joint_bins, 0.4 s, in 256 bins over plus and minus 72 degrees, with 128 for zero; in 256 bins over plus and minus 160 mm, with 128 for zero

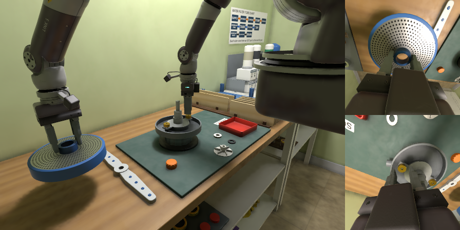R joints -17 60 11 80 -1 30 158, 509 -56 1000, 1 -1 -100, -63 78 -1, 36. L joints 25 62 16 57 0 45 -25, 530 409 1017, -1 0 -100, -1 -100 0, 47. Torso joints 917. Base. Camera -6 497 1266, 69 -62 -36, -68 -74 -3

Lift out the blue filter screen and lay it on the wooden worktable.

128 128 128 128 128 128 128 97 131 159 121 104 129 128 124 101 128 128 128 128
